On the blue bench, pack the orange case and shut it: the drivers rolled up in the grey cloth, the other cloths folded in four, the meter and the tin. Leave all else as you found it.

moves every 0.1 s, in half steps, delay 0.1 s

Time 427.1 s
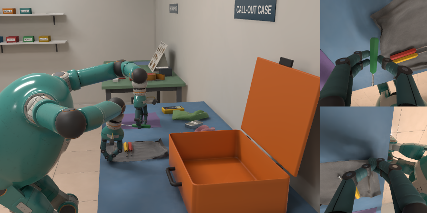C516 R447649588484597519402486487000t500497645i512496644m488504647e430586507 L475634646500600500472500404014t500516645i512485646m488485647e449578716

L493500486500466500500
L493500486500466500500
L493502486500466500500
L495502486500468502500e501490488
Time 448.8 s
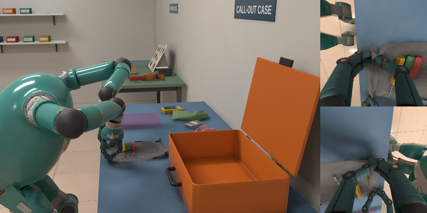C516 R447649588484597519402486487000t500497645i512496644m488504647e430586507 L440651627500600500599500513007t500511645i512487647m488488647e452573699

L506506502502500500500t500495500i500505500m500506500
Lt500495500i500505500m500506500
L502504500i500505500m500505500
Lt500495500i500505500m500506500
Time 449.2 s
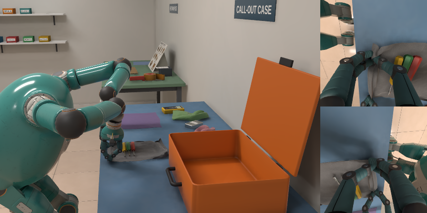C516 R447649588484597519402486487000t500497645i512496644m488504647e430586507 L441651628500600500599500514000t500507646i512492647m488493647e452574699

Lt500495500i500506500m500507500
Lt500499499i500506499m500507499
Lt500494498i500505498m500506498
R502496500 L502504502t500485493i500511495m500512494
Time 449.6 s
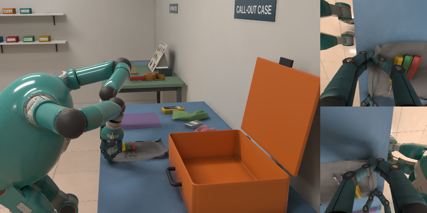C516 R447649588484597519402486487000t500497645i512496644m488504647e430586507 L441650627500600500599500513000t500507647i512494648m488495648e452573699

R506490500500500498500 L504494502t500477488i500516491m500517491
R510484499500500496500 L506482502t500475486i500519490m500520489
R510480499500500494500 L506476502
R510480501 L506476502
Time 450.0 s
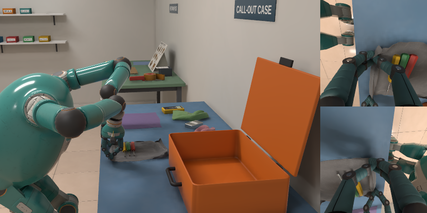C516 R448646588486597519402488487000t500497645i512496644m488504647e429585507 L442648628500600500599500513000t500506646i512495647m488495648e451572700

R510482501500500496500 L506478502
R512484501502500494500 L510478503500502500500
R514486501502500494500 L514480503500502498500
R516486501500500494500 L516482503500500496500
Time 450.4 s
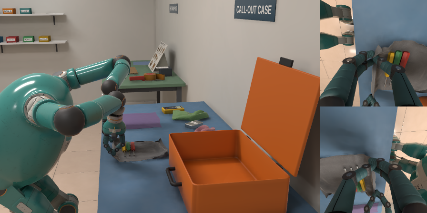C516 R451642588490597520401492487000t500497645i512496644m488504647e429583507 L444643628500600500599500513000t500506646i512495647m488495648e451570701

R518486501500500492500 L518482503500500494500
R518488501500500492500 L520482503
R518488501500500492500 L518484501500500496500
R520490503502500492500 L518486503502500496500
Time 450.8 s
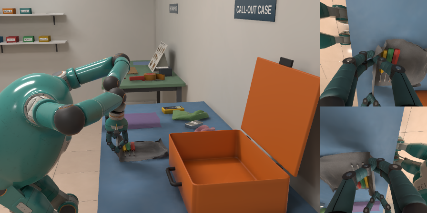C516 R455639588495598520401498487000t500497645i512496644m488505647e429582507 L448639629504600500599496513000t500506646i512495647m488495648e450568702

R520494503502500492500 L522492503502500494500
R520498503501500490500 L526498504
R522500503501500490500 L526500504500500496500
R522500501500500492500 L526498504500500494500
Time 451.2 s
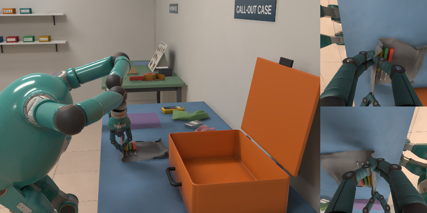C516 R459638589502598521401505487000t500497645i512496644m488505647e429583507 L453638629507600501599493513000t500506646i512495647m488495648e449567702

R522500501500500492500 L526498504500498494500
R516500503502500492500 L520498503
R508500500 L510500503500500498500
hold
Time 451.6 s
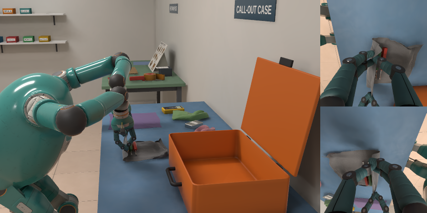C516 R463638590507597522401510487000t500497645i512496644m488505647e430583508 L458637630510599501599490513000t500506646i512495647m488495648e449567703

hold
R500500500
hold
hold
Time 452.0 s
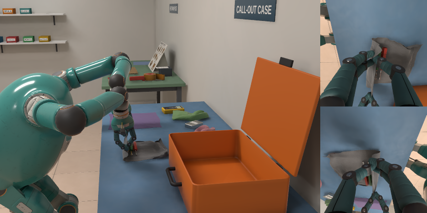C516 R464638590507597522401510487000t500497645i512496644m488505647e430583507 L458637630510599501599489513000t500506646i512495647m488495648e449567703

hold
hold
hold
hold
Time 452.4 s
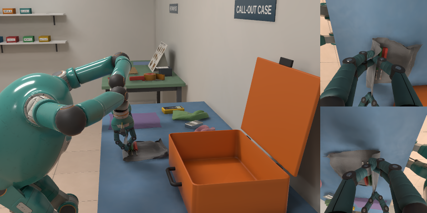C516 R464638590507597522401510487000t500497645i512496644m488505647e430583507 L458637630511599501599489513000t500506646i512495647m488495648e449567703

hold
hold
hold
hold
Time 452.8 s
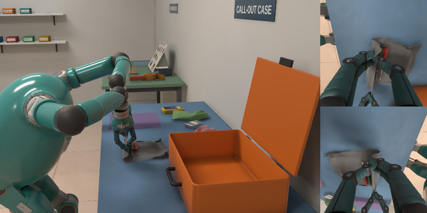C516 R464638590507597522401510487000t500497645i512496644m488505647e430583507 L458637630511599501599489513000t500506646i512495647m488495648e449567703

hold
hold
hold
hold
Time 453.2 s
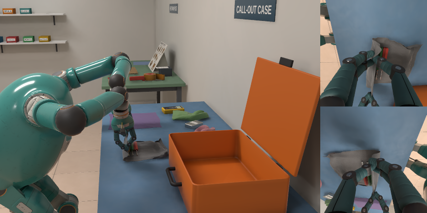C516 R464638590507597522401510487000t500497645i512496644m488505647e430583507 L458637630511599501599489513000t500506646i512495647m488495648e449567703

hold
hold
hold
hold
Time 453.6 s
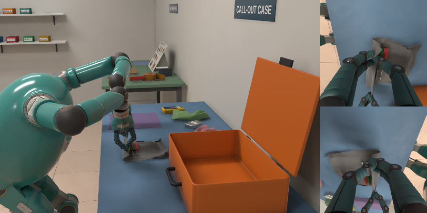C516 R464638590507597522401510487000t500497645i512496644m488505647e430583507 L458637630511599501599489513000t500506646i512495647m488495648e449567703

hold
hold
hold
hold
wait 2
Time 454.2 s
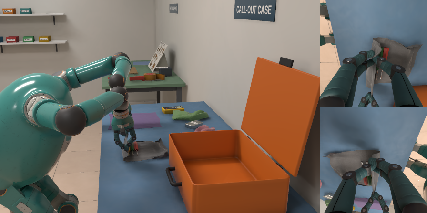C516 R464638590507597522401510487000t500497645i512496644m488505647e430583507 L458637630511599501599489513000t500506646i512495647m488495648e449567703

hold
hold
hold
hold
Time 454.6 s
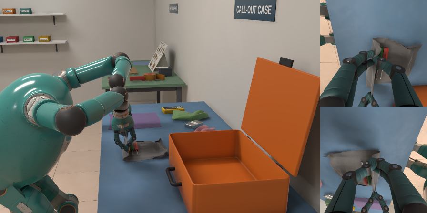C516 R464638590507597522401510487000t500497645i512496644m488505647e430583507 L458637630511599501599489513000t500506646i512495647m488495648e449567703

hold
hold
hold
hold
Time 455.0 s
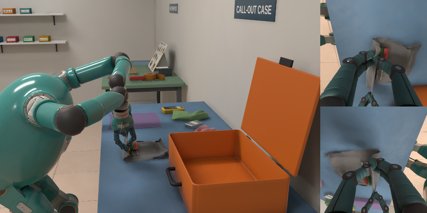C516 R464638590507597522401510487000t500497645i512496644m488505647e430583507 L458637630511599501599489513000t500506646i512495647m488495648e449567703

hold
hold
hold
hold
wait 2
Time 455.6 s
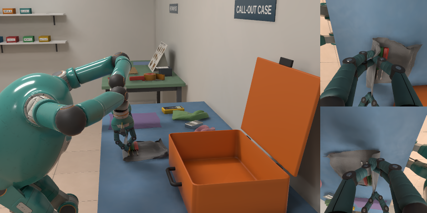C516 R464638590507597522401510487000t500497645i512496644m488505647e430583507 L458637630511599501599489513000t500506646i512495647m488495648e449567703

hold
hold
hold
hold
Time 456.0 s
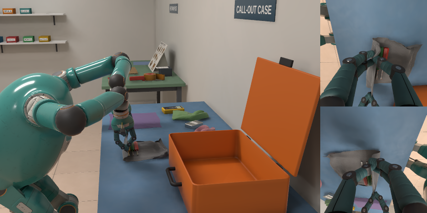C516 R464638590507597522401510487000t500497645i512496644m488505647e430583507 L458637630511599501599489513000t500506646i512495647m488495648e449567703

hold
hold
L502500500
R506502500 L506502500
